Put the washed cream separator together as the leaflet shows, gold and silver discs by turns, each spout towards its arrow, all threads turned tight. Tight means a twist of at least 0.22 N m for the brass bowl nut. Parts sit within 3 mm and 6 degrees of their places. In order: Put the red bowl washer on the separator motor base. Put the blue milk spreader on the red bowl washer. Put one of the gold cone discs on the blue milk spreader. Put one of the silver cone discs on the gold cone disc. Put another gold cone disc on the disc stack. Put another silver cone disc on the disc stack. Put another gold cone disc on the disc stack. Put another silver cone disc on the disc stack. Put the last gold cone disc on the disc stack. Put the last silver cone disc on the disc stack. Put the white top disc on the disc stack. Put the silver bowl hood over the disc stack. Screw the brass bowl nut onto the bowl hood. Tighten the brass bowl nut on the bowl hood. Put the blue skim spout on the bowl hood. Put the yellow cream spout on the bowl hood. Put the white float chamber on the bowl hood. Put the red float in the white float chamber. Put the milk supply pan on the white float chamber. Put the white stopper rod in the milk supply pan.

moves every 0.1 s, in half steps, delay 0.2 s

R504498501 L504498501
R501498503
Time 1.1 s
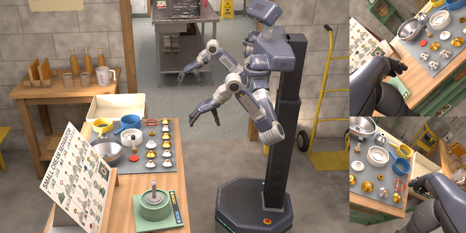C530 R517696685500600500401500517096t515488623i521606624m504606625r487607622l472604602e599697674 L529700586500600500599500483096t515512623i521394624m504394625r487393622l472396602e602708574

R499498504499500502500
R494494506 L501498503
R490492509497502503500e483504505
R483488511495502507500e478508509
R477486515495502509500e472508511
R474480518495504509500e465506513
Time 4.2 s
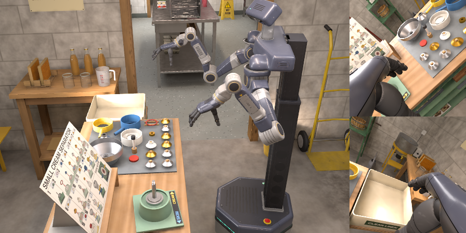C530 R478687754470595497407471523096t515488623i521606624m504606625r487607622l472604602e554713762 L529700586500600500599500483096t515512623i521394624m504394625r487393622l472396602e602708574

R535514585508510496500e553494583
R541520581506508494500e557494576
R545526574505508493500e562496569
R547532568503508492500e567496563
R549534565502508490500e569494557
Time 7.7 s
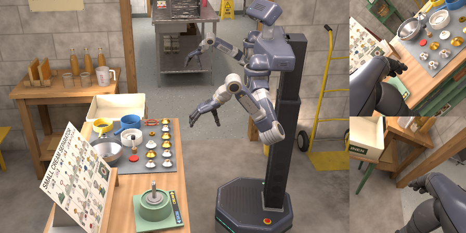C530 R528720810500600500413500549096t515488623i521606624m504606625r487607622l472604602e618708807 L529702586502600500599498484096t515512623i521394624m504394625r487393622l472396602e602709575

L509552499497498490500e526510511
L510562502496500488500e527512512
L513572505495500485500e529514515
L518580509495502485500e532516518
L520586514495504485500e535518521
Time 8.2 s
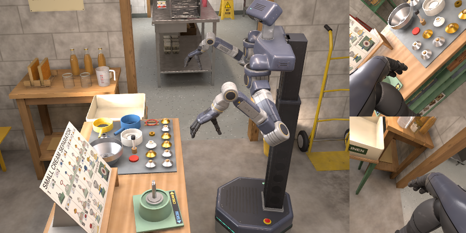C530 R528720810500600500413500549096t515488623i521606624m504606625r487607622l472604602e618708807 L531716586511599497598488485096t515512623i521394624m504394625r487393622l472396602e608711577

L524590522497504486500e535518526
L528590529497506486500e537518528
L529588538498510489500e534518529
L530584547498514489500e531520531
L530580553499514491500e529520532
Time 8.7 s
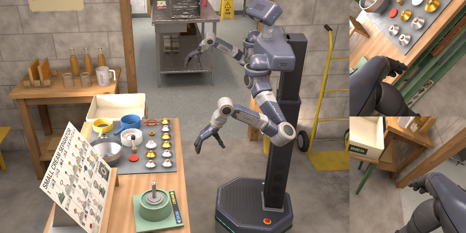C530 R528720810500600500413500549096t515488623i521606624m504606625r487607622l472604602e618708807 L538740592525596492595474481096t515512623i521394624m504394625r487393622l472396602e617716583

L529574562502516494500e528518534
L527566567504518495500
L523556570503518497500
L519548571504518501500
R503498499 L516538572505516504500e518516532
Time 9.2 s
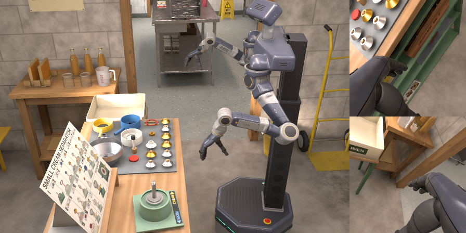C530 R528720810500600500413500549096t515488623i521606624m504606625r487607622l472604602e618708807 L545760608530595488589468467096t515512623i521394624m504394625r487393622l472396602e625721592

L513530569507516505500e514516533
L508522565507516505500e509514527
L507516558504514506500e507512522
R503500499 L506510549504512506500e506510519
L505506540505508504500e505508517
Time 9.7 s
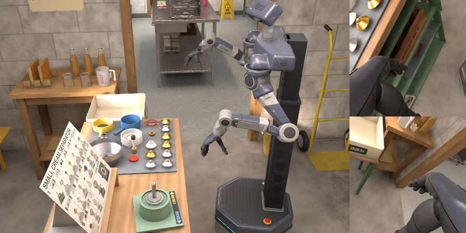C530 R528720810500600500413500549096t515488623i521606624m504606625r487607622l472604602e618708807 L548770628525596488583473451096t515512623i521394624m504394625r487393622l472396602e629726601

L504504531505506504500e504504512
L503502520503504503500e504504508
L501500509
hold
hold
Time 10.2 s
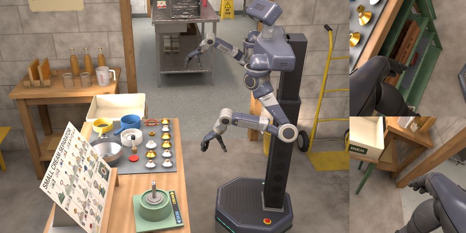C530 R528720810500600500413500549096t515488623i521606624m504606625r487607622l472604602e618708807 L548771636521597489581477446096t515512623i521394624m504394625r487393622l472396602e630727604

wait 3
L503500497
hold
hold
L503498499
hold
hold
R503490499e497490501 L503492499e503490499
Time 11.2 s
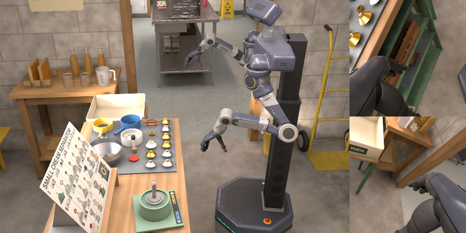C530 R528720810500600500413500549096t515488623i521606624m504606625r487607622l472604602e618708807 L548771636521597490581477446096t515512623i521394624m504394625r487393622l472396602e630727604

R503476499e497476501 L503478499e503476499
R503470499500500500500e498470499 L503470499e500470500
R503476499e500476500 L501478498e500476500
L501490498
hold
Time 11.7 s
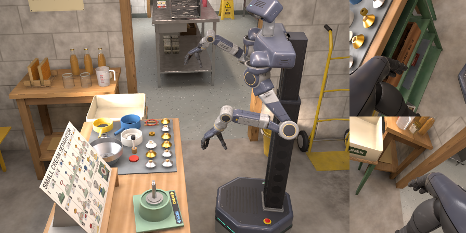C530 R528715810500600500413500549096t515488623i521606624m504606625r487607622l472604602e618704808 L549766636521597490581477446096t515512623i521394624m504394625r487393622l472396602e631723604

hold
hold
hold
B502502504
B506505513
B512510526
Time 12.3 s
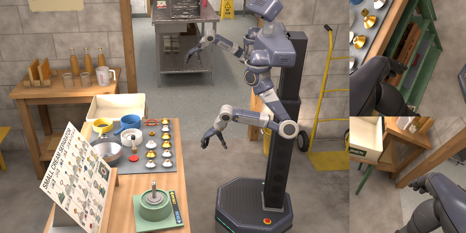C530 R528715810500600500413500549096t515488623i521606624m504606625r487607622l472604602e618703808 L548766636521597490581477446096t515512623i521394624m504394625r487393622l472396602e630722604

B518516538
B523521548
B526525557
L499502497 B529528565
B532530571
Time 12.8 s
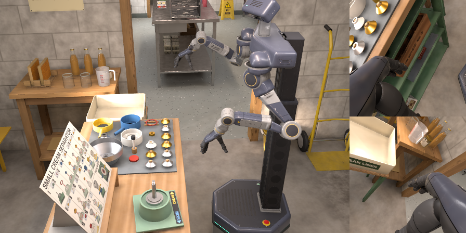C530 R507715794500600500408500539096t515488623i521606624m504606625r487607622l472604602e596703801 L547765622522597492587477456096t515512623i521394624m504394625r487393622l472396602e631722600

B533532575
B534533577
B534533577
B533532575
B532531571
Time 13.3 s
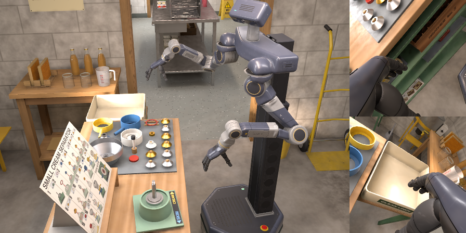C530 R464715744500600500401500513096t515488623i521606624m504606625r487607622l472604602e548703774 L548766589524597498595476480096t515512623i521394624m504394625r487393622l472396602e636722590

B529528564
B526524556
R504498502 B521519547
B517515537
B511510525
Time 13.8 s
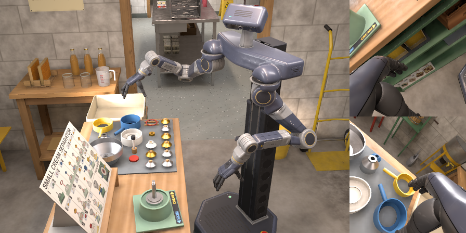C530 R437715686500600500401500488096t515488623i521606624m504606625r487607622l472604602e511703738 L557766558523597504597477505096t515512623i521394624m504394625r487393622l472396602e642722582

B506505513
hold
hold
hold
hold
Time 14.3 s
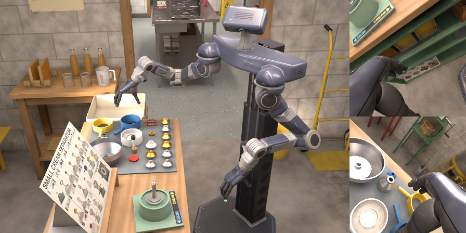C530 R432714667500600500402500480096t515488623i521606624m504606625r487607622l472604602e501703725 L562766550523597506596477513096t515512623i521394624m504394625r487393622l472396602e645722580

hold
hold
hold
hold
E497500
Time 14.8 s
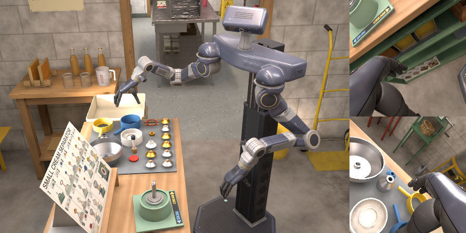C530 R432715667500600500402500480096t515488623i521606624m504606625r487607622l472604602e501703725 L562766550523597506596476513096t515512623i521394624m504394625r487393622l472396602e645722580

E480502
E451505
E416509
E388511
E373513
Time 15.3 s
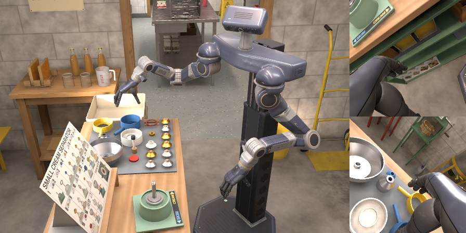C530 R432715667500600500402500480096t515488623i521606624m504606625r487607622l472604602e501703725 L562766550523597506596477513096t515512623i521394624m504394625r487393622l472396602e645722580

E374513
E391511
E422508
hold
hold
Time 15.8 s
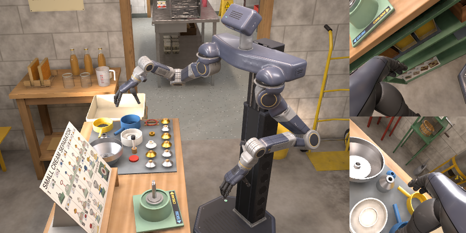C530 R432715667500600500402500480096t515488623i521606624m504606625r487607622l472604602e501703725 L562766550523597506596477513096t515512623i521394624m504394625r487393622l472396602e645722580

hold
hold
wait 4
Ri501500500r500494501l500499500
Ri502500500m501500500r500467498l502482507
Rm502500500r502439474l505451500
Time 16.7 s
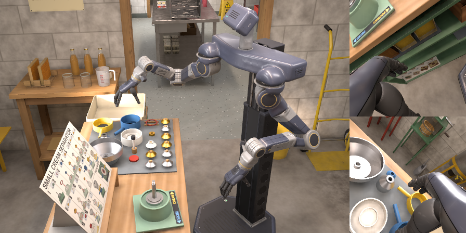C530 R432715667500600500402500480096t515488623i521606624m504606625r487606622l472604602e501703725 L562766550523597506596477513096t515512623i521394624m504394625r487393622l472396602e645722580

Ri502500500r502447453l507439474
Rr504473453l505459452
Rr501494475l503486463
Rl500500483
Rr500500495
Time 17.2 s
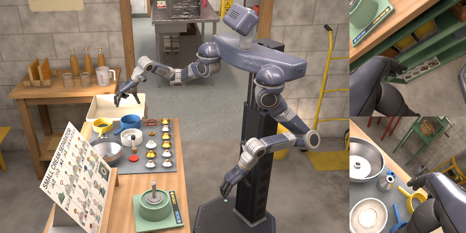C530 R432715667500600500402500480096t515488623i524605624m506606625r490541578l478538578e501703725 L562766550523597506596477513096t515512623i521394624m504394625r487393622l472396602e645722580

R503492503500496500500t500505501i500493501m500495500l501501497
R508478508500488500500
R516476522500472500500t500505501m500495500
R526490540500452500500t500504501m500499500
R536512553500436500500t500512502i499495501m500495500r500500498l500500498
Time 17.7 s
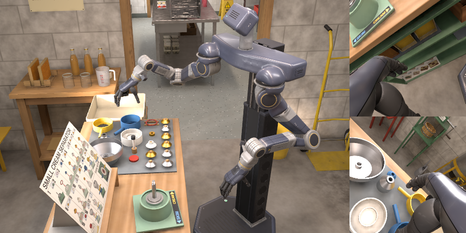C530 R432713668500600500403500476094t515492624i524599625m506602625r490540567l479539560e501702726 L562766550523597506596477513096t515512623i521394624m504394625r487393622l472396602e645722580

R540526560500426500500t500503500i500498500m500498500r500500499l500500499
R540536560498422500500t500508501i500496501m500495500r500501498l500500499
R538544560500422500500t500495499i500503499m501500500r500500501l500500501e539510511
R538552560500422500500e526502510
R540556560500422500500m500502500
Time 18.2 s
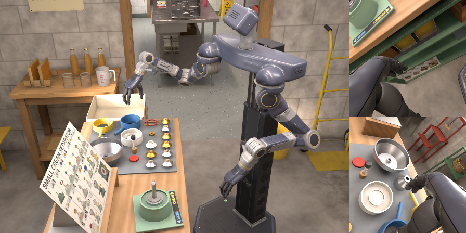C530 R441717682500600500433500426081t515500625i524595626m506598625r490540565l479539559e514706731 L562766550523597506596477513096t515512623i521394624m504394625r487393622l472396602e645722580

R540562560500422500500i500501500
R538570560502422500500
R538578560502422500500
R539588558502424500500e491490504
R534594550500432500500e489492502
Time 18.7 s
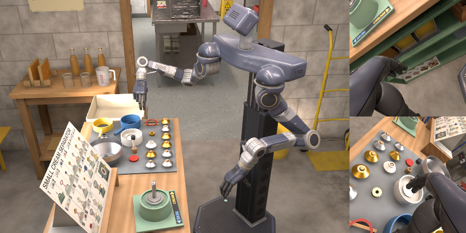C530 R452735700500600500507500400088t515496625i524598625m506598625r490540566l479539560e518707732 L562766550523597506596477513096t515512623i521394624m504394625r487393622l472396602e645722580

R526596540500448500500e489502494
R517586524502468500500e492510490
R508564510502484500500
R504538501
R502516498
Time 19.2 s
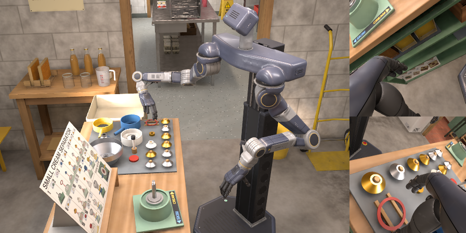C530 R459758710500600499551499414088t515496625i524598625m506598625r490540566l479539560e516707731 L562766550523597506596477513096t515512623i521394624m504394625r487393622l472396602e645722580

hold
hold
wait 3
R500496498
hold
hold
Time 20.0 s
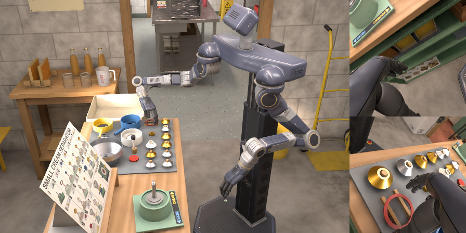C530 R459763710500600500553500415088t515496625i524598625m506598625r490540566l479539560e516708730 L562766550523597506596477513096t515512623i521394624m504394625r487393622l472396602e645722580

hold
R502512500t500503500i500498500m500498500
R502524500t500513501i500493501m500493500r500501498l500500498
R502526498t500505501i500497501m500497500r500500499l501500500
R502520498t500497500i500501500m500501500r500500501l500500501
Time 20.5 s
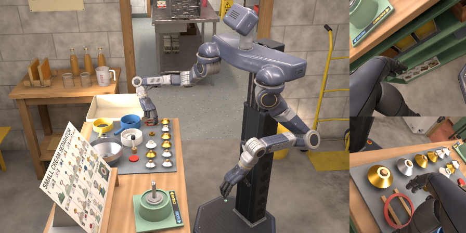C530 R459765710500600500553500415084t515498625i523597625m506597625r490540566l479539559e516708730 L562766550523597506596477513096t515512623i521394624m504394625r487393622l472396602e645722580

R502510498m500502500r500500501l500500501
Rt500496499
hold
hold
Rt500503500i500497500m500496500
Rt500504500i500496500m500495500
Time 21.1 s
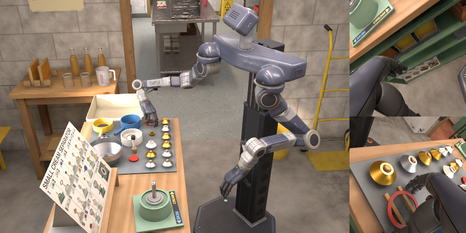C530 R459769710500600500553500415083t515498625i524596626m506596625r490540566l478539560e515710728 L562766550523597506596477513096t515512623i521394624m504394625r487393622l472396602e645722580

Rt500504500i500496500m500495500
Rt500504500i500496500m500495500
Rt500504500i500496500m500495500
Rt500504500i500496500m500495500
Rt500499500i500496500m501500500
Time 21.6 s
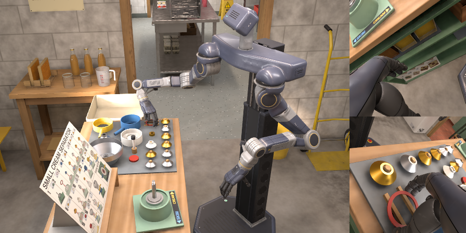C530 R459769710500600500553500415072t515503625i523590626m506589625r490540566l478539560e515710728 L562766550523597506596477513096t515512623i521394624m504394625r487393622l472396602e645722580

Ri500496500m500501500
Rt500505500i501500500m500498500
Rt500511500i500499500m500495499r500500497l501500498
Rt500511500
Ri499495500m500495499r500500497l501501497
Rm500494500r500500497
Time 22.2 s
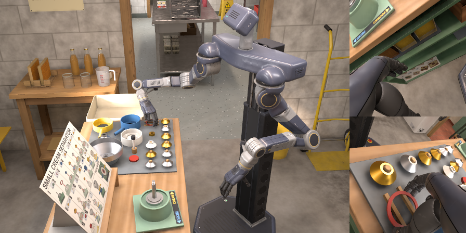C530 R459769710500600500553500415069t515505624i524588625m506588625r490540564l479539558e515710728 L562766550523597506596477513096t515512623i521394624m504394625r487393622l472396602e645722580

Rr500500497l501500498
Rt501509500r500500497l500500498
hold
Rr500501497l500500498
R502496500
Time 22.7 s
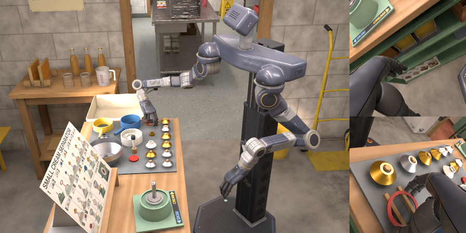C530 R459769710500600500553500415068t516505624i524588625m506587625r490540560l479540554e515710728 L562766550523597506596477513096t515512623i521394624m504394625r487393622l472396602e645722580

R501478496r500501498l500501498
R503458488502502500500
R506442456502506500500t500509500r499501498l500501498e511498506
R507436420500510500500e511506498
R511442396500512500500e505516489
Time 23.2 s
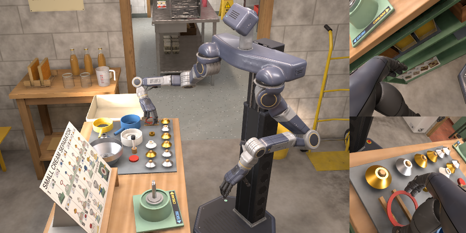C530 R459761706500600501551501414068t516504624i524588625m506587625r490541557l478541552e517709729 L562766550523597506596477513096t515512623i521394624m504394625r487393622l472396602e645722580

R511448386500514500500e498520481
R510454379498516500500e491522477
R510458379498516500500e483518476
R511462377498514500500e475516474
R511464377498514500500e468512470
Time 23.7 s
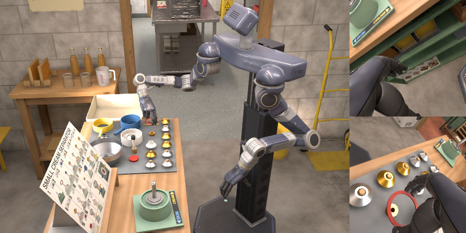C530 R461747675500600501539501408068t516504624i524588625m506587625r490542556l478541551e515714725 L562766550523597506596477513096t515512623i521394624m504394625r487393622l472396602e645722580

R511468377498516500500e462510467
R511468377500516500500e455504463
R510468377500516502500e447500460
R510470377498516502500e444496455
R511472377498516500500e440490448
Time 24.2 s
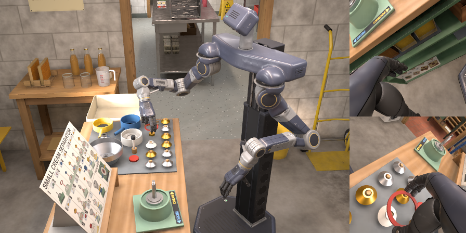C530 R463739645500600501528501404068t516504624i524588625m506587625r490542556l478541551e506716718 L562766550523597506596477513096t515512623i521394624m504394625r487393622l472396602e645722580

R511472375500516500500e438486439
R511474375500516502500e437482433
R509476375498516502500e438478427
R509478375498516502500
R509478377500516502500
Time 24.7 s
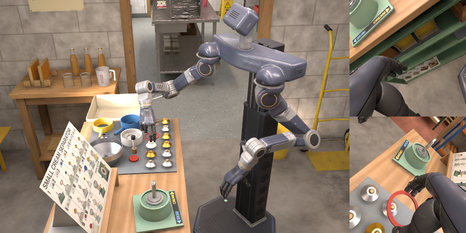C530 R466732611501600501513501401068t516504624i524588625m506587625r490542556l478541551e489712702 L562766550523597506596477513096t515512623i521394624m504394625r487393622l472396602e645722580

R509478375500516502500
R507480375498516502500e463462400
R507480375498516502500
R507482375500516502500
R507486375500518502500
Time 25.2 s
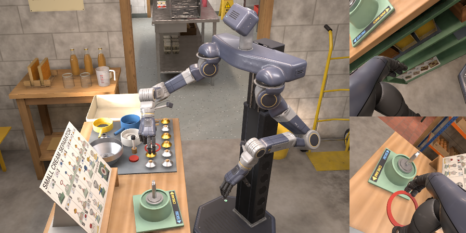C530 R468726577501600501499501400068t516504624i524588625m506587625r490542556l478541551e475704677 L562766550523597506596477513096t515512623i521394624m504394625r487393622l472396602e645722580

R507488375498518502500
R507490375498516502500e516454389
R507496377500516502500e528450390
R504510386499516504500
R505526405497514503500
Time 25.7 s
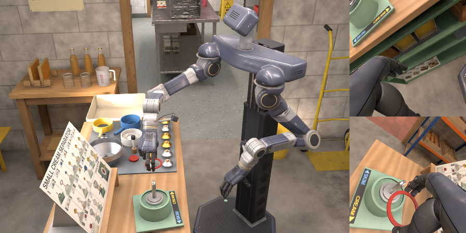C530 R471723542501600500484501401068t516504624i524588625m506587625r490542556l478541551e475692646 L562766550523597506596477513096t515512623i521394624m504394625r487393622l472396602e645722580

R501538447
R495540487
R493528505
hold
hold
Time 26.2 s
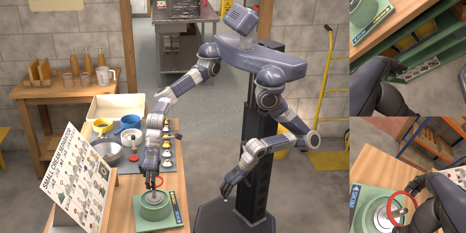C530 R472731525500600500477500403068t516504624i524588625m506587625r490542556l478541551e485688628 L562766550523597506596477513096t515512623i521394624m504394625r487393622l472396602e645722580

hold
hold
hold
R499500506
R498500508
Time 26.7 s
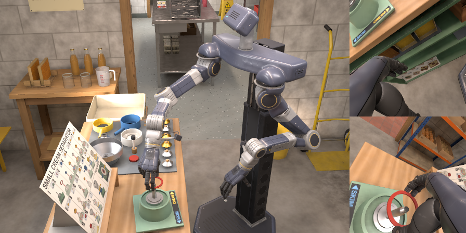C530 R472732525500600500477500403068t516504624i524588625m506587625r490542556l478541551e485689628 L562766550523597506596477513096t515512623i521394624m504394625r487393622l472396602e645722580

hold
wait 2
R502500502
R500504502502500500500
R500518502
R502532502
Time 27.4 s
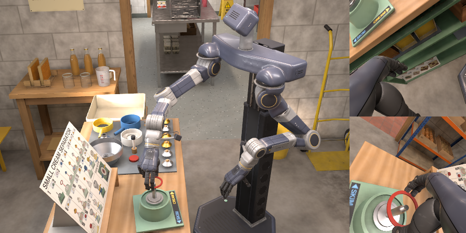C530 R472732525500600500477500403068t516504624i524588625m506587625r490542556l478541551e484689629 L562766550523597506596477513096t515512623i521394624m504394625r487393622l472396602e645722580

R501546504
R499554504
R501556504
R502552502t499509500r500501500l500501500e510514500
R502540502
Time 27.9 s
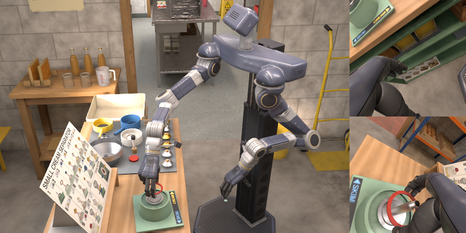C530 R472742525500600501477501403068t516504624i524588625m506587625r490542556l478541551e487693628 L562766550523597506596477513096t515512623i521394624m504394625r487393622l472396602e645722580

R501526504
R501512504
R500502502
hold
hold
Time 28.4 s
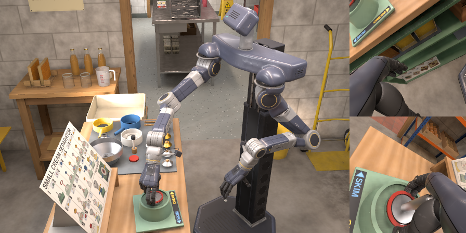C530 R472752525500600501477501403068t515504624i524588625m506587625r490543556l478542551e489696628 L562766550523597506596477513096t515512623i521394624m504394625r487393622l472396602e645722580

Rt500507500i500497500m500496499
Rt500502500i500499500m500499500
Rt500499500i500501500m500501500
Rt500498500i500502500m500502500
Rt500497500i500504500m500503500
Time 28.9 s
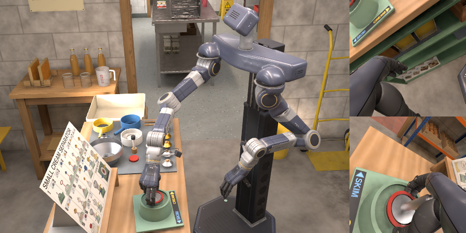C530 R472752525500600501477501403069t515503624i524588625m506588625r490543556l478542551e489696628 L562766550523597506596477513096t515512623i521394624m504394625r487393622l472396602e645722580

Rt500496500i500505500m500504500
Rt500495500i500506500m500507500r500500503l501498502
Rr500499504l500499503
Rr500498507l501498505
Rr500499504l500499503
